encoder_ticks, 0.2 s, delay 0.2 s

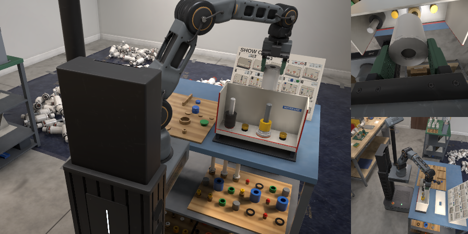R joints 45 20 79 0 81 -45, 401 -336 326, 0 0 -100, 2 -100 0, 56. Torso joints 483. Base. Camera -730 -365 701, 83 29 -48, 35 -94 3
2555,2275,2944,2049,2973,1531,56,483,0,0,2048

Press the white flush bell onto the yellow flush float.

2595,2276,3052,2049,2865,1521,46,483,0,0,2048
